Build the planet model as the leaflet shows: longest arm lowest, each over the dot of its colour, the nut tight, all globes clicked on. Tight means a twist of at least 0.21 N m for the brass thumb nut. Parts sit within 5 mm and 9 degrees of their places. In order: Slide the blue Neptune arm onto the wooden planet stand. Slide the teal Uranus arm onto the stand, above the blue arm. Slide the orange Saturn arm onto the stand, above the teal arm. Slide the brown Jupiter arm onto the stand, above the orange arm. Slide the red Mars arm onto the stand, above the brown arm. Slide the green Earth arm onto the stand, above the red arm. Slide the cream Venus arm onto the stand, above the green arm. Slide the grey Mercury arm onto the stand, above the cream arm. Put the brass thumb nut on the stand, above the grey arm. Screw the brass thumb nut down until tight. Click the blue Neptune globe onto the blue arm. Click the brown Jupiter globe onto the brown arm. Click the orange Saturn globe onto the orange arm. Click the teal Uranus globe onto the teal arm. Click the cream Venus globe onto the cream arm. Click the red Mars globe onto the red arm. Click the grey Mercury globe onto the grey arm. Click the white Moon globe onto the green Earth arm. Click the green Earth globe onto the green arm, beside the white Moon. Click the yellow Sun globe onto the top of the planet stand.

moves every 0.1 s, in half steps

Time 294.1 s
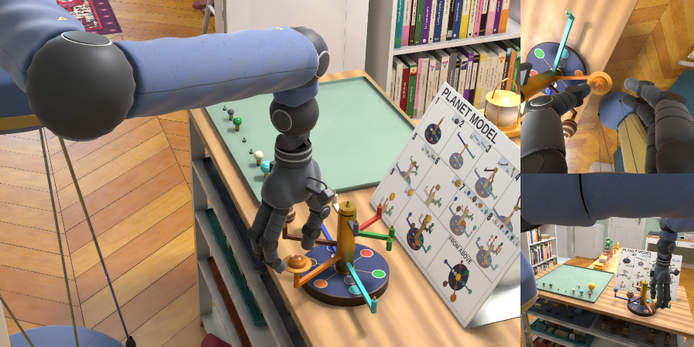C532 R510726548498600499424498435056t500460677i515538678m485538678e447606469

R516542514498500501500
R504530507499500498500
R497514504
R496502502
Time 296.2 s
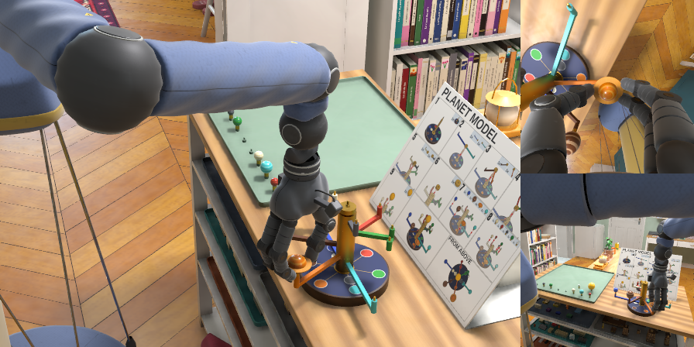C532 R512733550498600499424498435041t500467676i515531678m485530678e452607472

R498492501
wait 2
Rt500507498i500494499m500495499
Rt500502500i500498500m500498500
Rt500499500i500501500m500501500
Rt500498500i500502500m500502500
Rt500497500i500503500m500503500
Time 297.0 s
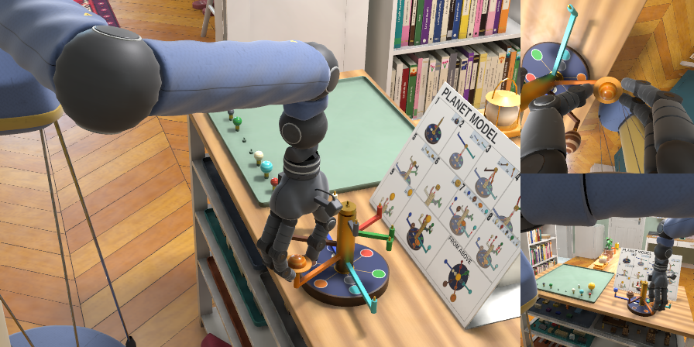C532 R512733550498600499424498435046t500465677i515533678m485532678e452607472

Rt500496500i500504500m500504500
Rt500494500i500506500m500507500
Rt500496500
hold
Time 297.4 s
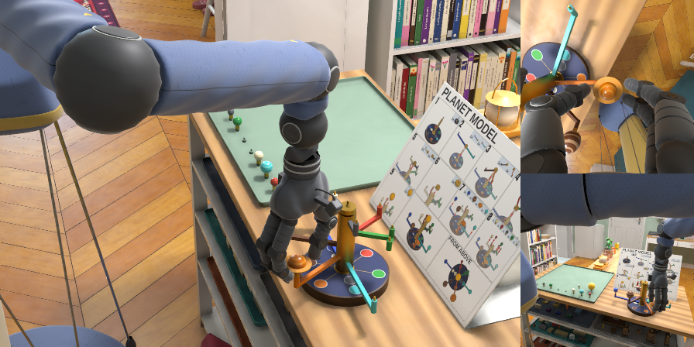C532 R512733550498600499424498435057t500460677i515538678m485539678e452607472

hold
R497494504
R497482504
R497466504
R497448504
